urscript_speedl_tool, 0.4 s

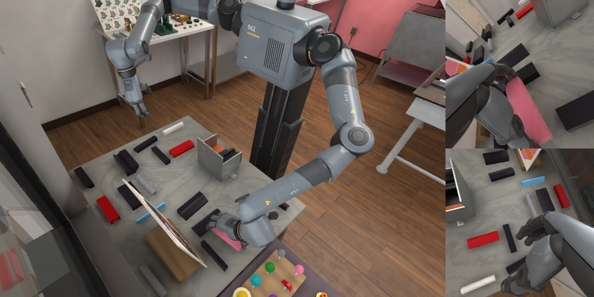R -264 589 861, 27 82 51, -2 53 -85, 71, tips 17 2 124, 28 90 125, 6 90 124, -13 40 67. L 72 805 420, 4 100 3, 75 -1 -67, 96, tips 16 15 119, 30 -117 116, 6 -116 120, -19 -113 118. Base. Camera 854, 4 69 72, 100 -6 0

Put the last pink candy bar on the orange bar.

speedl(in_tool([0.000, 0.000, 0.000, 0.00, 0.00, 0.00]), a=5) # right
rq_move(66) # right
set_thumb([0.000, 0.000, 0.000]) # right
set_index([0.000, 0.000, 0.000]) # right
set_middle([0.000, 0.000, 0.000]) # right
set_ring([0.000, 0.000, 0.000]) # right
speedl(in_tool([0.070, -0.140, -0.011, 0.03, 0.01, -0.42]), a=5) # left
rq_move(0) # left
set_thumb([0.000, 0.000, 0.000]) # left
set_index([0.000, 0.000, 0.000]) # left
set_middle([0.000, 0.000, 0.000]) # left
set_ring([0.000, 0.000, 0.000]) # left
set_base([0.000, 0.000, 0.000])
